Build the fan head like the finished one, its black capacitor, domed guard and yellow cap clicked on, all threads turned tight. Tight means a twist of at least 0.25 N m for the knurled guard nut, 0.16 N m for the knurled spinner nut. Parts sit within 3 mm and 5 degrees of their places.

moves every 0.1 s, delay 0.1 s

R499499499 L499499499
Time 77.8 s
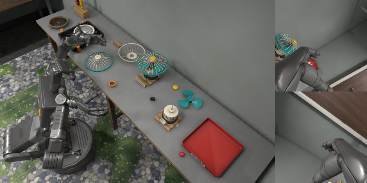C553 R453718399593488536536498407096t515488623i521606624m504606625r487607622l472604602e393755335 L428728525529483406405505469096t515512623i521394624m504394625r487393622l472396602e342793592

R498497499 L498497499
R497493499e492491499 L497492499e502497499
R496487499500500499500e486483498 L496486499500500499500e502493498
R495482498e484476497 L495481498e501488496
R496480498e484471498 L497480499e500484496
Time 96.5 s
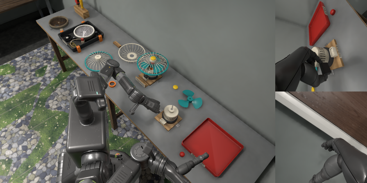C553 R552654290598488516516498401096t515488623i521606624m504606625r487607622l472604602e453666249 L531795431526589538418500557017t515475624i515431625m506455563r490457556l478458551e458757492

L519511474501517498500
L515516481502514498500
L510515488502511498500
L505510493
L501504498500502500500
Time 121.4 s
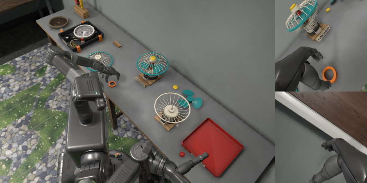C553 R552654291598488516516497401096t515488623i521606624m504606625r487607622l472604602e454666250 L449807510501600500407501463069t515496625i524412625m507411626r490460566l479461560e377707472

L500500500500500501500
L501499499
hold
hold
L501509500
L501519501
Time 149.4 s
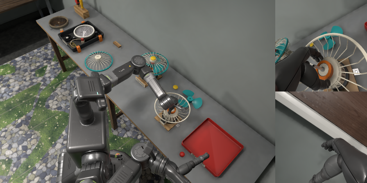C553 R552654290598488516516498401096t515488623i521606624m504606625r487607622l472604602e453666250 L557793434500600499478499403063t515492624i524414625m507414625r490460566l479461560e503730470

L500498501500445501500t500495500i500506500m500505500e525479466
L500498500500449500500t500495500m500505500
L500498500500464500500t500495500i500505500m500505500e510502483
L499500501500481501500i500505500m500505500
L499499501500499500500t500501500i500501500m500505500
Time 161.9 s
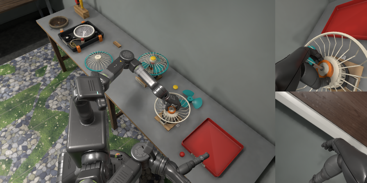C553 R552654291598488516516498401096t515488623i521606624m504606625r487607622l472604602e453666249 L557793435499600500400499495048t519486624i523422625m505424625r490457556l478458551e479732491

Lt490472494
hold
hold
hold
L499499500500497500500t494483497i500509499m501509498
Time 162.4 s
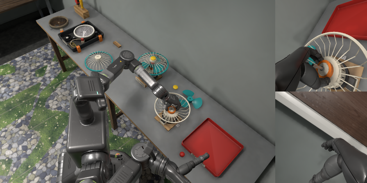C553 R552654290598488516516498401096t515488623i521606624m504606625r487607622l472604602e453666249 L557793435499600500400499491048t517486625i523422625m505424626r490457556l478458551e480732490

L500499500500494500500t499497500i500502500m500502500
L499499500500494500500t501501500i500499500m500499500
L499499500500495500500t501501500i500498500m500499500
L500498500t501502500i499498500m500499500
Lt501502500i499498500m500498500
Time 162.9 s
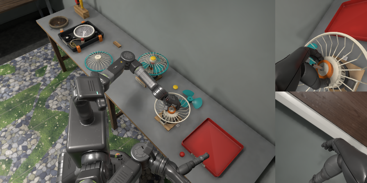C553 R552654290598488516516498401096t515488623i521606624m504606625r487607622l472604602e453666249 L557793434499600500402499481053t517489625i524420625m506421626r490457556l478458551e481733489

Lt500506500i500493500m500492499r500502502l500501502
Lt499504500i500495500r500501504l500501503
Lt498502500m500495499r500502507l501502506
Ll500501503
L500496500t499502500i500496500m500497500r500500504l501502503
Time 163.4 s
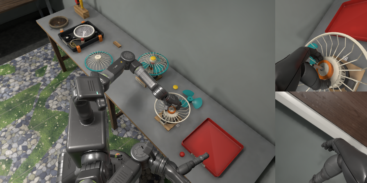C553 R552654290598488516516498401096t515488623i521606624m504606625r487607622l472604602e453666249 L557793434499600500402499481064t516493625i523415625m506414625r490459562l478460556e481733489

L500480500t499508500i500491500m500491500r500500502l501501503
L500462500t500513500i500486500m500486500r500500502l501501503
L500453500t500517498i500488500m500483500r500500502e499480503
L499456500i500492500r500500502l500500501e500478502
L499473500i500493499r500501501l500500501e500487501
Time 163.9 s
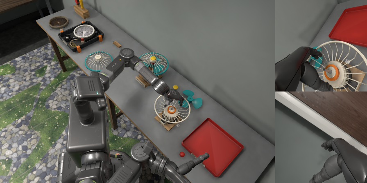C553 R552654290598488516516498401096t515488623i521606624m504606625r487607622l472604602e453666249 L557775434500600500402500482096t515510623i523399626m506396625r490459565l479461559e481725490

L500490501r500501501
hold
hold
hold
hold
hold
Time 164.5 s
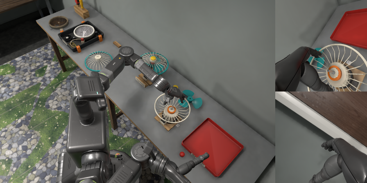C553 R552654290598488516516498401096t515488623i521606624m504606625r487607622l472604602e453666249 L557773435499600500402499481096t515512623i523396625m506394625r490460566l479461560e481724490

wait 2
Li499498499m500506500
Li496498499m499533494
Li494498499m499556473
Li493498498m500552457
Li497498499m500530460
Li498499499m500509474
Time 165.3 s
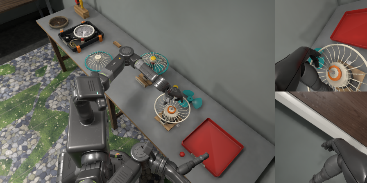C553 R552654290598488516516498401096t515488623i521606624m504606625r487607622l472604602e453666249 L557773435499600500402499481073t515512623i517396624m505452593r490460566l479461560e481724490

Li499499500m501503492
Lm501500495
hold
hold
Lm500500499
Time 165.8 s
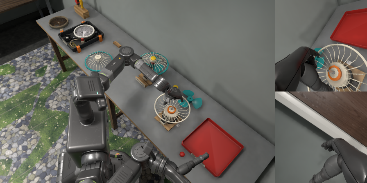C553 R552654290598488516516498401096t515488623i521606624m504606625r487607622l472604602e453666249 L557773435499600500402499481072t515512623i515394624m506456575r490460566l479461560e481724490

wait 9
L509491508500499499500t500489502i500505502
L520483517500498498500t500483502i500511502
L528481525500497497500t500483501i500511501
L533484531501497496500t500488500i500512500
L536490534501497496500t500496500i500510500
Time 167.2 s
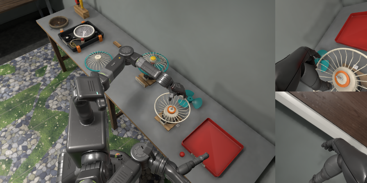C553 R552654290598488516516498401096t515488623i521606624m504606625r487607622l472604602e453666249 L566767443502600500402502478050t515496625i515406626m506456575r490460566l479461560e482723490

L537498534501497496500t500497500i500506500
L536509532501497497500t500488499i500507500m500500499r500500499l500500499e509503494
L534518531501496498500t500498500i500501500r499500500l501500500e513506491
L532526528500496499500t500499500i500502500r500500501e515509489
L528533525500497500500t500491499i500513499m500500499r500500499l500500499
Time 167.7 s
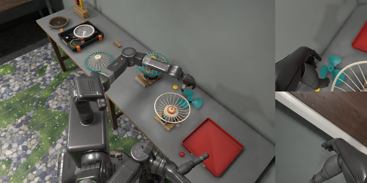C553 R552654290598488516516498401096t515488623i521606624m504606625r487607622l472604602e453666249 L587772462507600502404507472038t515488624i515415626m506456574r490460566l479461559e488725485

L524539522500497501500t500501500i500502500m500500501r501500500l500499500
L520543518500497502500t500494500i500506500m500501500r500500499
L517546515499497503500t500506500i500495500m500500501r500500501l500500501
L514546512499497503500
L510542508499497502500
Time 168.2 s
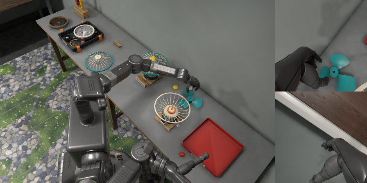C553 R552654290598488516516498401096t515488623i521606624m504606625r487607622l472604602e453666249 L597792471502600500406502467032t515485624i515421625m506457574r490460566l479461560e497735476

L506533505500497502500t500502500
L502518502
hold
hold
L499499500
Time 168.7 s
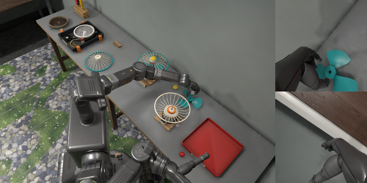C553 R552654290598488516516498401096t515488623i521606624m504606625r487607622l472604602e453666249 L600804473500600500407500464037t515489624i515418625m506456574r490460566l478461560e500739472

L500501500
L500510499
L499519499500501500500e501506496
L498522499e501507495
L499518499
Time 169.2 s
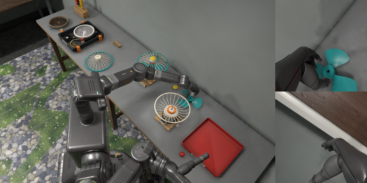C553 R552654290598488516516498401096t515488623i521606624m504606625r487607622l472604602e453666249 L600809473500600500406500465037t515489624i515418625m506456574r490460566l478461560e501742470

L499514499
L499510500
hold
L500500500
Lt500496500i500503500
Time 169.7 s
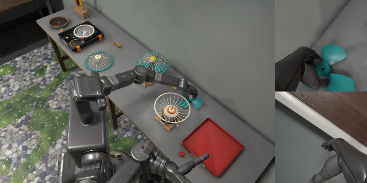C553 R552654290598488516516498401096t515488623i521606624m504606625r487607622l472604602e453666249 L600815472500600500406500465037t515489624i515418625m506456574r490460566l478461560e501744468

Lt500494500i500505500
hold
Lt500496500i500505500
Lt500497500i500504500
Lt500497500i500504500
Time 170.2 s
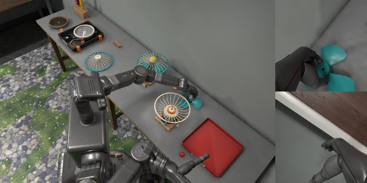C553 R552654290598488516516498401096t515488623i521606624m504606625r487607622l472604602e453666249 L600815472500600500406500465027t515482624i515425625m506456574r490460566l478461560e501744468

Lt500497500i500504500
Lt500501500i500504500
Lt500496500
Lt501488498i501511498m500500497r500500497l501500498
Lt502479496i502518496
Lt501478495i502520495m500500497r500500497l501500497
Lt501477495i502522494m500500497r500500497l501500497
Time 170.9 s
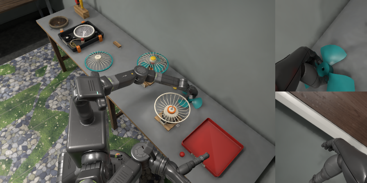C553 R552654290598488516516498401096t515488623i521606624m504606625r487607622l472604602e453666249 L600815472500600500406500465023t515480624i515428625m506456572r490460564l479461558e501744468

Lm500500497r500500497
Lm500500497r500500497l500500498
Lm500500497r500500497l500500498
hold
Lm500500497r500499497l500499498
hold
L499499499i504522494m500500497l500499498
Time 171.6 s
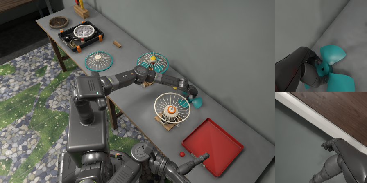C553 R552654290598488516516498401096t515488623i521606624m504606625r487607622l472604602e453666249 L600815472500600500406500465023t515480624i514428625m507456565r491459558l479460553e501744468

hold
Lm500499498r499499499l500499499
hold
hold
L501483502500501500500r500499499l500499499
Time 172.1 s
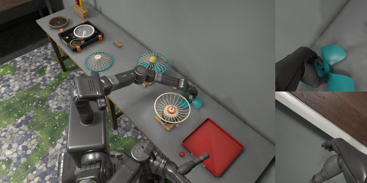C553 R552654290598488516516498401096t515488623i521606624m504606625r487607622l472604602e453666249 L599815472499600500406500465023t515480624i515428625m507455563r490458557l478459552e501744468

L503466505
L507453509499501499500
L508450511500502500500
L507446510500502500500
L505445507500502500500e502473504
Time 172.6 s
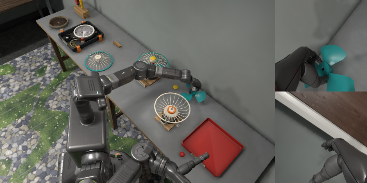C553 R552654290598488516516498401096t515488623i521606624m504606625r487607622l472604602e453666249 L603789477500600500405500468023t515480624i515428625m507455563r490458556l478458551e502735471

L499445502500503500500
L493445496
L483451486500502500500
L474462477500502500500
L466473469500502500500
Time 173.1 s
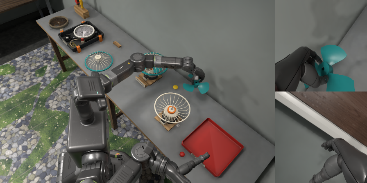C553 R552654290598488516516498401096t515488623i521606624m504606625r487607622l472604602e453666249 L596765470501600500404501472023t515480624i515428625m507455563r490458556l478458551e496723479

L462484465499502500500e476491521
L460495462499503501500
L459501461
L459506460500502501500
L461508462499503501500
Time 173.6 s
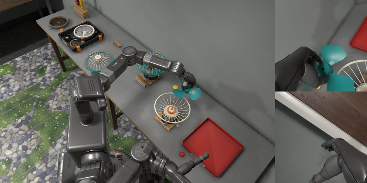C553 R552654290598488516516498401096t515488623i521606624m504606625r487607622l472604602e453666249 L574764451501600501403501476023t515480624i515428625m507455563r490458556l478458551e485721488

L461511462499503501500
L461512463e492501505
L467510469500502501500
L475507476
L486505487
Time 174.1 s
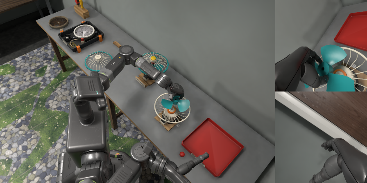C553 R552654290598488516516498401096t515488623i521606624m504606625r487607622l472604602e453666249 L558768435500600500402500479023t515480624i515428625m507455563r490458556l478458551e481722490

L495502495499501500500
hold
hold
hold
hold
L500500500
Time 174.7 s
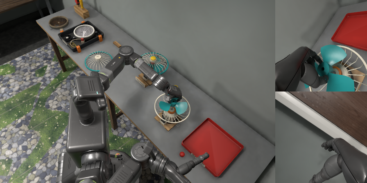C553 R552654290598488516516498401096t515488623i521606624m504606625r487607622l472604602e453666249 L557769434500600500402500480023t515480624i515428625m507455563r490458556l478458551e481723490

L501502500
L501505501
L500506500
L500505500
L500505500
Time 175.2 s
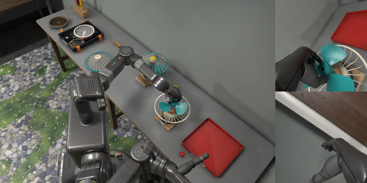C553 R552654290598488516516498401096t515488623i521606624m504606625r487607622l472604602e453666249 L557771434500600500402500480023t515480624i515428625m507455563r490458556l478458551e481724490

L500505500
L500505500
L500505500
L500505500
L500505500
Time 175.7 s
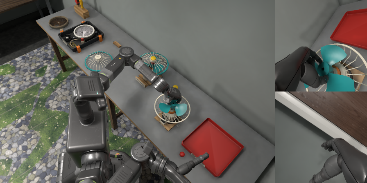C553 R552654290598488516516498401096t515488623i521606624m504606625r487607622l472604602e453666249 L557775434500600500402500480023t515480624i515428625m507455563r490458556l478458551e481725490

L500505500
L500505500
L500505500
L500505500
L500505500
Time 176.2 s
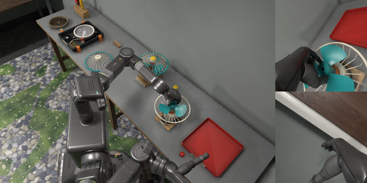C553 R552654290598488516516498401096t515488623i521606624m504606625r487607622l472604602e453666249 L557778434500600500402500480023t515480624i515428625m507455563r490458556l478458551e481727490

L500505500
L500505500
L500505500
L500505500
L500505500
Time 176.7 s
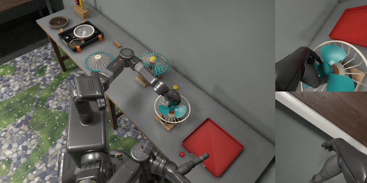C553 R552654290598488516516498401096t515488623i521606624m504606625r487607622l472604602e453666249 L557781434500600500402500480023t515480624i515428625m507455563r490458556l478458551e481728490

L500505500
L500505500
L500505500
hold
hold
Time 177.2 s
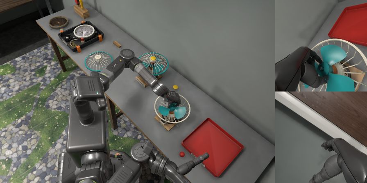C553 R552654290598488516516498401096t515488623i521606624m504606625r487607622l472604602e453666249 L557783434500600500402500480023t515480624i515428625m507455563r490458556l478458551e481729490

Lt502480495i502520495r500499500
Lt501491498i501509498
Lt500501500i500499500r500501500
Lt500501500r500501500
Lt500502500i500498500
Lt500502500i500498500
Lt500504500i500497500
Lt500505500i500495500m500501505r500501502l500502504
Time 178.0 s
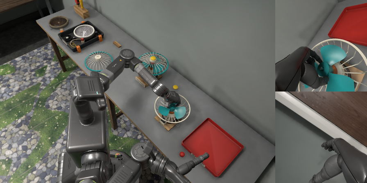C553 R552654290598488516516498401096t515488623i521606624m504606625r487607622l472604602e453666249 L557783434500600500402500480028t515483624i515425625m507455563r490458556l478458551e481729490

Lm500502507r500501506l500501503
Lm500501508l501502506
Lt501500500m500500506
L500484500t501505500i500494500m500500504r500500502l500500503e500490501
L500464500t500510500i500489500m500500503r500500502l500500502
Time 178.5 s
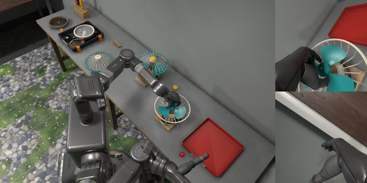C553 R552654290598488516516498401096t515488623i521606624m504606625r487607622l472604602e453666249 L557783434500600500402500480033t515487624i515420625m507457572r490459562l479460557e481728490

L500466500t500516500i500484500r500500502l500500502
L499485500t500518500i500483500r500500502l501501502
Lt500517498i500485498r500500502
Lt500510498
Lr500500502
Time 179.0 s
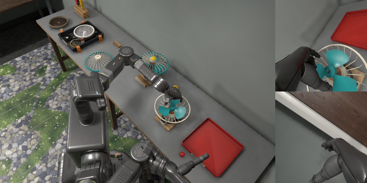C553 R552654290598488516516498401096t515488623i521606624m504606625r487607622l472604602e453666249 L557773434500600500402500480068t515510624i515397624m507457574r490459565l479461559e481724490

L500499500
L500499500i500499500
hold
hold
Li501500500m500500501
Li503500500m499499511
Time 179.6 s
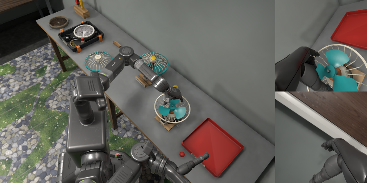C553 R552654290598488516516498401096t515488623i521606624m504606625r487607622l472604602e453666249 L557773434500600500402500480071t515512623i515394624m507457574r490459566l479461559e481724490

Li506500500m498488532
Li507498500m499458547
Li506497499m500445539
Lm502449519
hold
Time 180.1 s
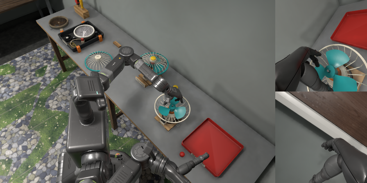C553 R552654290598488516516498401096t515488623i521606624m504606625r487607622l472604602e453666249 L557773434500600500402500480093t515512623i523395625m505413625r490459566l479461559e481724490

Lm501488499
hold
Lm500498500
hold
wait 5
L503495485500505499500t500494501i500504501m500502500
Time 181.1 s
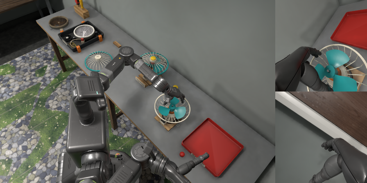C553 R552654290598488516516498401096t515488623i521606624m504606625r487607622l472604602e453666249 L557773434500600500402500480096t515512623i524395624m507394625r490459566l479461559e481724490

L506491470500510498500t500487501i500512501m500507500
L509491457501513496500t500483501i500516501m500512500
L510495450501515494500t500485500i500513500m500512500e526499481
L510502448500516494500t500486500i500512500m500512500e526502479
L510507449500515495500t500487500i500513500m500512500e526506477
